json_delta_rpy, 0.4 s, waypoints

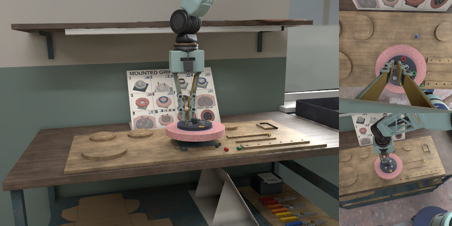R 615 412 120, 0 1 -100, -13 -99 -1, 11. Base. Camera -510 732 381, 95 -22 -21, -23 -97 -3

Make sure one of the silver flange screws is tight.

{"arm": {"position": {"x": -0.1, "y": -0.8, "z": 0.0}, "rotation": {"roll": -0.1, "pitch": 0.0, "yaw": -5.6}, "grip": 0.15}, "base": {"forward": -0.1, "left": 0.0, "turn_left": 0.0}}
